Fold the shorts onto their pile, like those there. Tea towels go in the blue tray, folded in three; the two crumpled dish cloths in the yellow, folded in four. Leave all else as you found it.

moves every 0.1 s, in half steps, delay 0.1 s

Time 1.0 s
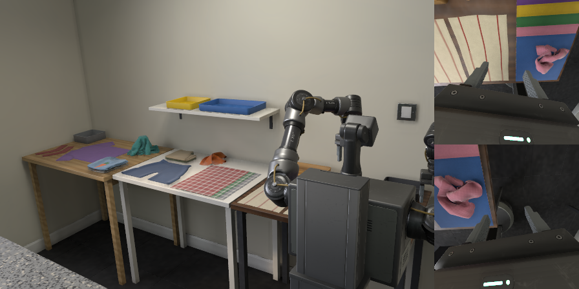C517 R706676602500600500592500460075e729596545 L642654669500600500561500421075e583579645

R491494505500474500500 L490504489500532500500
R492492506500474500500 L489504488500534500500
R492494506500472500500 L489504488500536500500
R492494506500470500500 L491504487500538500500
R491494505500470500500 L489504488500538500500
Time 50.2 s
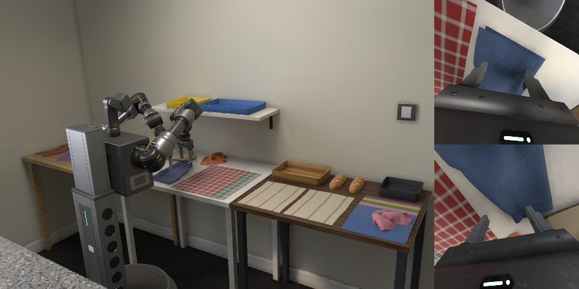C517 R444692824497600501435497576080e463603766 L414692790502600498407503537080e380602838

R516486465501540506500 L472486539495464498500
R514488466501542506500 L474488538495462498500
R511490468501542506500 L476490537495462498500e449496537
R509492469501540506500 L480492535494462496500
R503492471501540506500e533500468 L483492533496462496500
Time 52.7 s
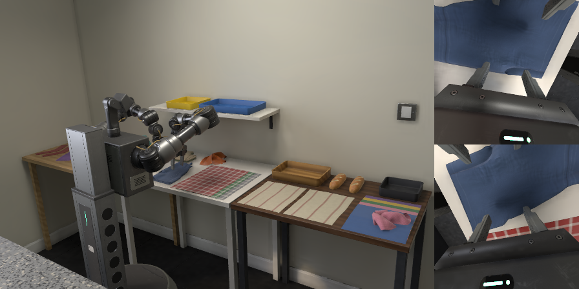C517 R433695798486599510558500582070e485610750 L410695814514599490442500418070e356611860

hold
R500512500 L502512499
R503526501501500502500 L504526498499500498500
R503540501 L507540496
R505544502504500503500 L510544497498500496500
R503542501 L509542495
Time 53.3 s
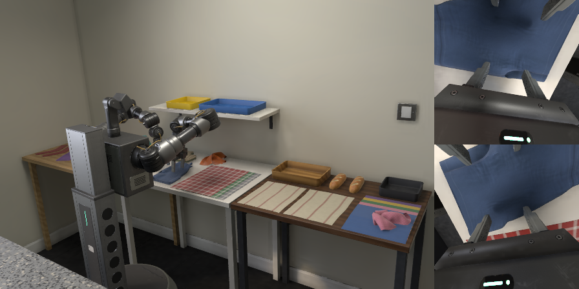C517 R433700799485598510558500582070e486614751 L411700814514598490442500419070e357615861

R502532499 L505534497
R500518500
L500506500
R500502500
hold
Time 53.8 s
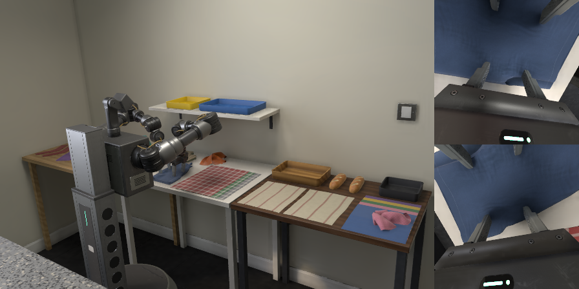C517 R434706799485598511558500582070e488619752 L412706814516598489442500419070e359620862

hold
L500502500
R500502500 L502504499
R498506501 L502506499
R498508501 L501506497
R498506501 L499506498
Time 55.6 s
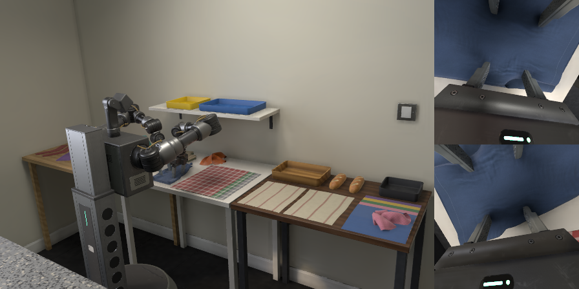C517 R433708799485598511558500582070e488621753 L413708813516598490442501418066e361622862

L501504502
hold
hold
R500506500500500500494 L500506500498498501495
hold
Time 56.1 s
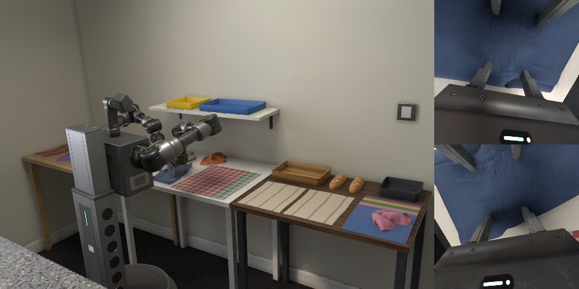C517 R433708799484598511558500582059e488622753 L413708813516598490442501418063e361622862

hold
hold
R500506500500500500494 L500506500500500500494
hold
hold
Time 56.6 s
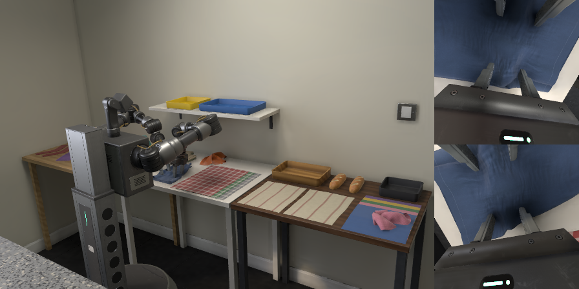C517 R433708799484598511557500582053e488622753 L413708813516598490443501418053e361622862

hold
R501506502500500500494 L501506502498500501494
hold
hold
hold
R500508500500500500494 L500506500500500500494
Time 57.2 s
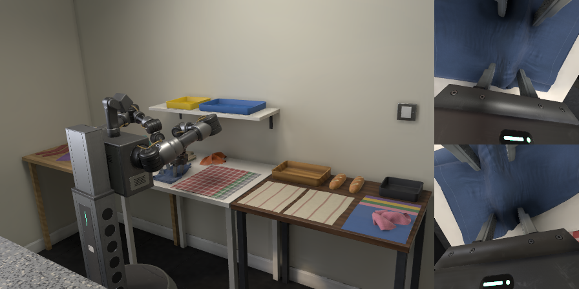C517 R433708799484598511557500582047e488622753 L413708813516598489443500418047e361623862

hold
R500506500
hold
R500506500500500500494 L500506500498500501494
hold
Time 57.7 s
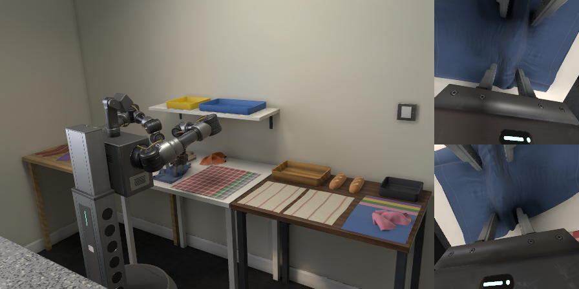C517 R433708799484598511557500582036e488622753 L413708813516598490442501418036e361622862

hold
hold
R500508500500500500494 L500506500500500500494
hold
R500506500
hold
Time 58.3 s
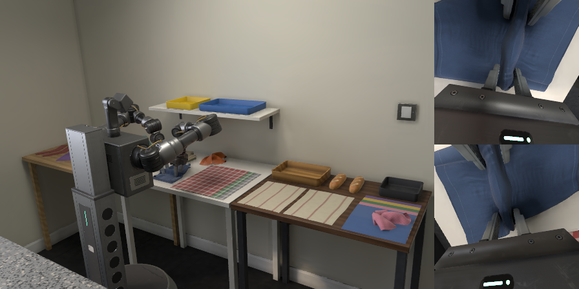C517 R433708799484598511557500582031e488622753 L413708813516598490442501418030e361623862

R501506502500500500494 L498506501498500501494
hold
R502508499
hold
R500506500500500500494 L500506500501500502493
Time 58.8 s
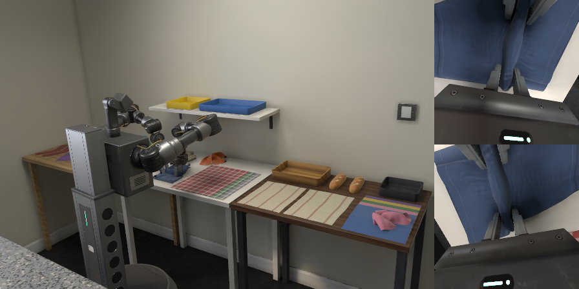C517 R433708799484598511557500582025e488622753 L413708813517598489442501418025e360623862

hold
R500508500 L500508500
L500506500498500501500
R500506500500502500493 L500506500498500501494
hold
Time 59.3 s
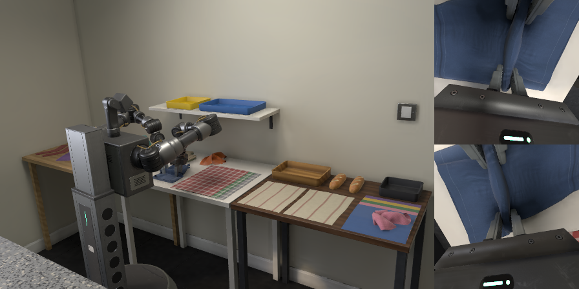C517 R433708799484598512557500582015e488622753 L413708813516598490442501418014e361622862

R500508500
hold
R500508500500500500493 L498506501498500501493
R502506499500498500493 L499506503498500501493
R501508497498498501495
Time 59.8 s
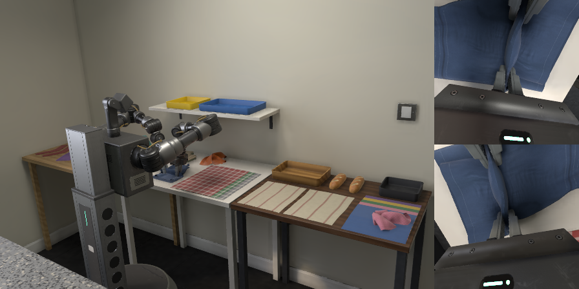C517 R433708799485598512558499581011e488622753 L413708813516598489442500418008e361622862

R499508498498500501495 L500508500500500500500
R500508500498502501495 L500506500
hold
hold
R499506498
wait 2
R500508500
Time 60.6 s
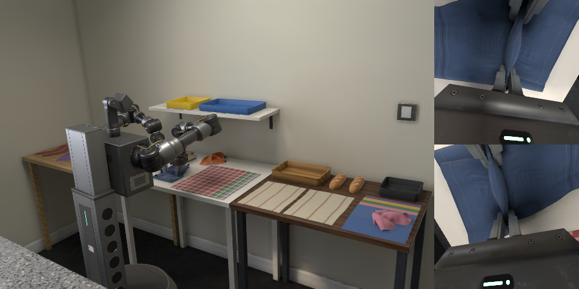C517 R433708799484598512558500581010e488622753 L413708813516598489442501418008e361623862

hold
hold
hold
hold
hold
hold
R502506499
hold
R500508500
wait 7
R502506499
hold
R500508500
hold
hold
hold
hold
hold
R500506500
hold
hold
hold
R500508500
hold
hold
hold
hold
hold
R502506499
hold
R500508500
hold
hold
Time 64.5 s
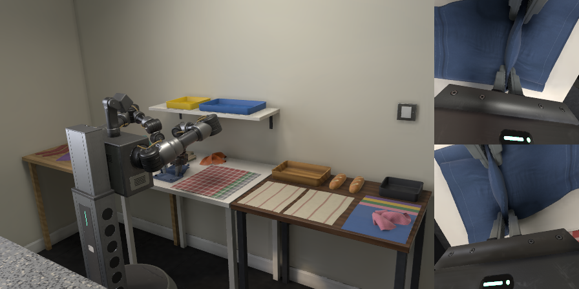C517 R433708799484598512558500581010e488622753 L413708813516598489442501418008e361623862

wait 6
R500496500 L498498501
R500486500 L499486503
R500472500 L499472503
R500462500 L501460502
R500454500499498498500 L498456501
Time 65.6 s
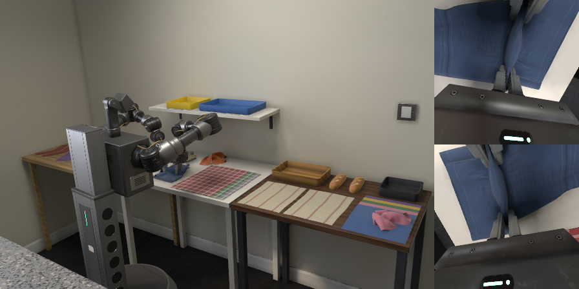C517 R433705799484598511558500581010e488620752 L413705814516598489442500418008e360621862

R501452502 L499452503
R501454502 L500454504
R501454502 L501454506
R502456504 L500456504
R500456504502500499500 L500456504
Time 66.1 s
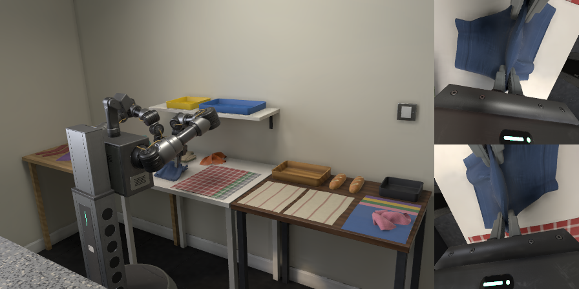C517 R433693800485598511557500582010e486612750 L413693814516598489442500418008e357613861

R501458506 L499458507
R499458507504500498500e488464490 L500456509502500499500e484464490
R500458509503500496500 L498458510504500498500
R498456510504500496500 L499456512505500497500
R498458514504500496500 L498458514505500497500
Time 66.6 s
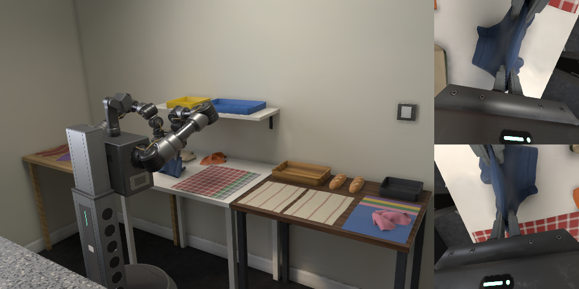C517 R433683802486598513557497582010e484604748 L413683816517598490442502418008e353605859

R498460514505500497500 L499460516505500497500
R499462516505500497500 L499462516506500495500
R499466516506500495500 L499464516506500495500
R498466523508500494500 L497468521508500494500e474466488
R499468530512500492500 L497468530512500492500e469456482
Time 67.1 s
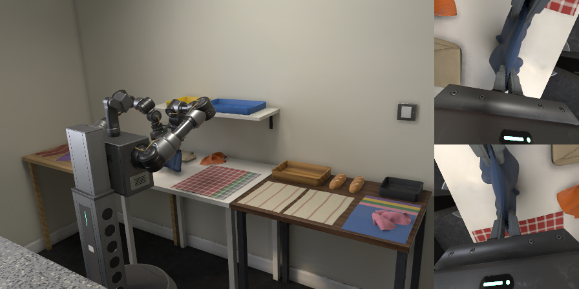C517 R433673806490598518557491582010e481598747 L413673820520598495443508419008e348599858

R499468538515500490500 L497468539515500490500e466460486
R498468544519500488500 L498468546517500489500e467474492
R498470550520500486500 L499470552521500487500
R500472554521500485500 L498472553521500485500
R499474552520500486500 L499472552520500486500
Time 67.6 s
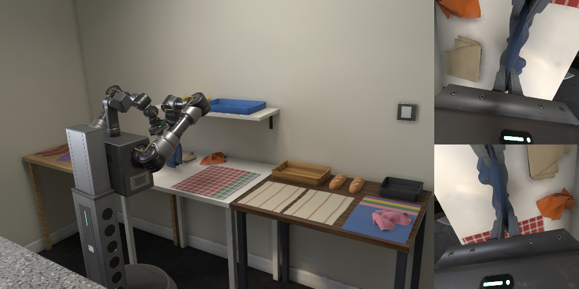C517 R432666816499595531555475580009e474593748 L412666831529595509444525421008e340591855

R498476546519500488500 L499476547518500487500
R499480538515500490500 L499480538515498490500e476488497
R501484529513500491500 L498486528512500492500e480484492
R501492515 L499490516507500496500
R500496504 L501496506504500498500
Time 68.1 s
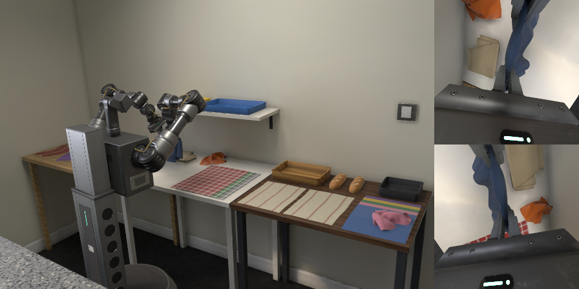C517 R432661826507590543552460575009e468590752 L412661841538590521447539425007e333589855

hold
hold
hold
hold
hold
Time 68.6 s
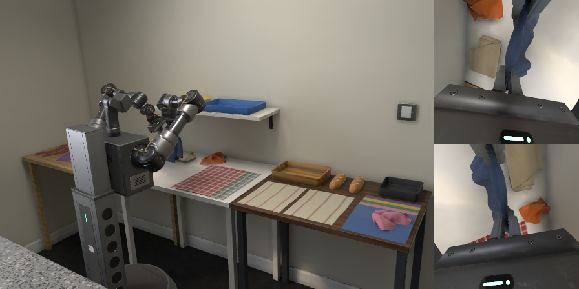C517 R432661826507590544552459575009e468590752 L412661841538590521447540425007e333588854

hold
hold
hold
hold
hold
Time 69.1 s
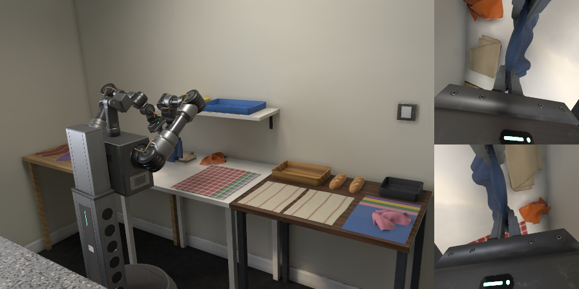C517 R432661826507590543552459575009e468590752 L412661841538590521447540425007e333588854

hold
hold
hold
hold
hold
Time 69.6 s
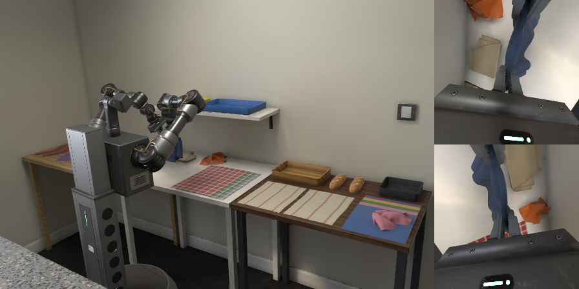C517 R432661826507590543552459575009e468590752 L412661841538590521447540425007e333588854

hold
hold
hold
hold
hold
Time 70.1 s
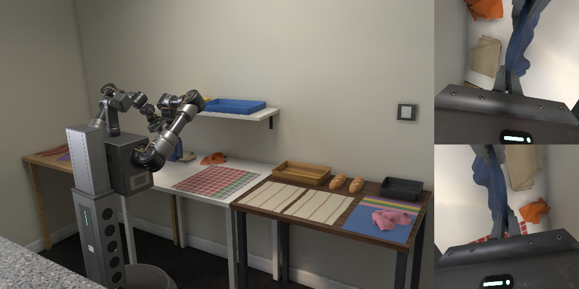C517 R432661826507590543552459575009e468590752 L412661841538590521447540425007e333588854

hold
hold
hold
hold
hold
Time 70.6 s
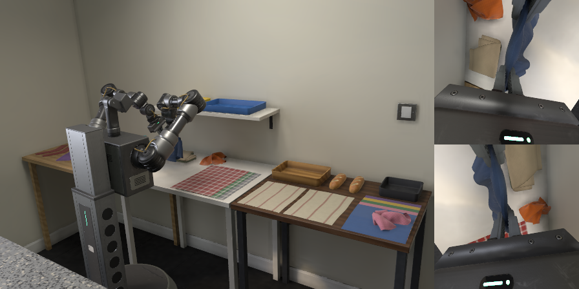C517 R432661826507590543552459575009e468590752 L412661841538590521447540425007e333588854

hold
hold
hold
hold
hold
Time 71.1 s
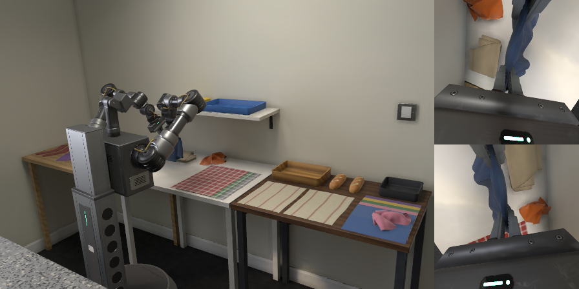C517 R432661826507590543552459575009e468590752 L412661841538590521447540425007e333588854

hold
hold
R501500506504500498500 L499498507504500496500
R501500515508500494500 L500498513508500494500
R501500524513500491500 L500500522513500491500
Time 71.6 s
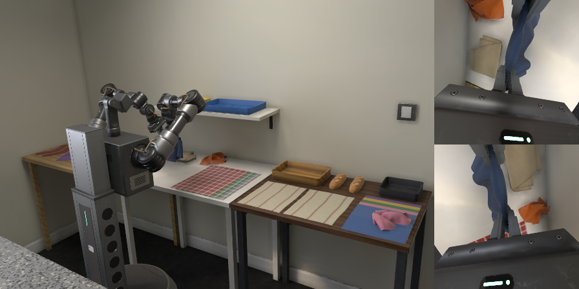C517 R432661827508589545552458574009e468590752 L412661842539589523448542426007e333588855

R502500530515500490500 L501500529515500490500
R504498534517500489500 L501500533516500487500
R503498537518500487500 L502498535518500487500
R502498539520500486500 L501498538520500486500
R502500539521502485500e477500516 L501498538521500485500
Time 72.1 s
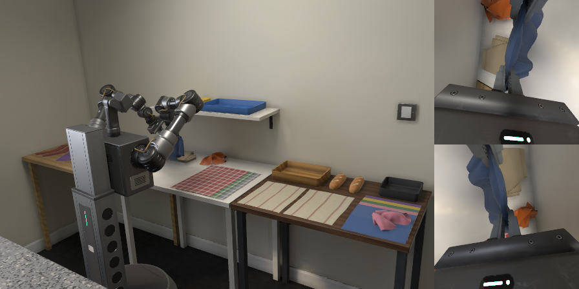C517 R433660835516581556547444568009e465590755 L413661849547581534452556432007e330590856

R503498537521502487500e479500515 L501500538521500485500
R504498534519500488500 L502498535520500486500
R506498533519500488500 L504498534519500488500
R505502531516500487500 L503498532517500489500
R504502529516500487500 L504500529517500489500e496506504
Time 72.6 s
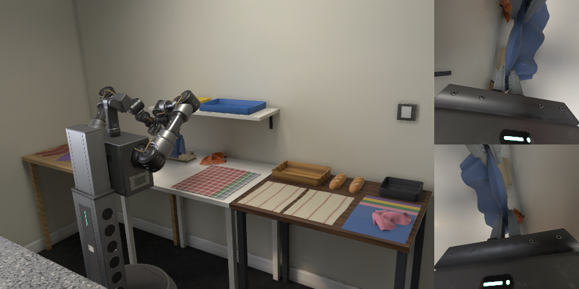C517 R434660844525569568541429557009e460591759 L413660858556568546460572443007e328593859

R502500530517500489500 L502500530516500487500e494502501
R504500529517500489500 L504500529516500487500
R504500529517500489500 L504500529514500488500
R504500529514500488500 L504502529515500490500
R505500531514500488500 L503500532517498489500
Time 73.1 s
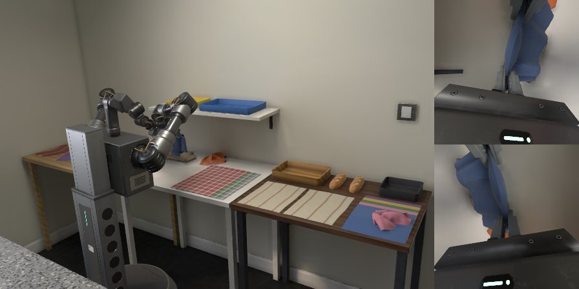C517 R435661851531556577533418547008e456594764 L414661866562556554467582453007e327596861

R505500531516500487500 L503500532517498489500
R507502532519500488500 L506500533516500487500
R509500536521500487500 L509500536518500487500
R509500540521500485500e481518521 L509502540521500485500
R512502541521500485500 L512502541523500484500
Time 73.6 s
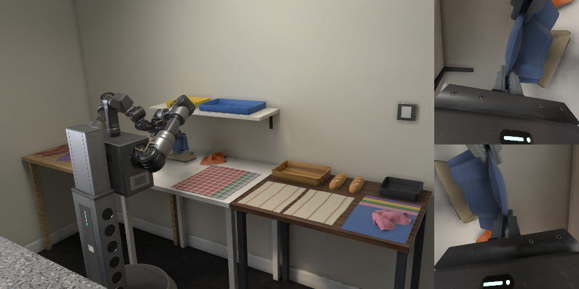C517 R436661860536541584524409534008e453598769 L416661874567541562476591465007e326603865

R514502540521500485500 L514502540523500484500
R516500541520500486500 L516500541520500486500
R518500540517500489500 L516502541516500487500
R521500541513500491500 L519500542513500491500
R525500541510500493500e518532509 L523498540510500493500e465558511
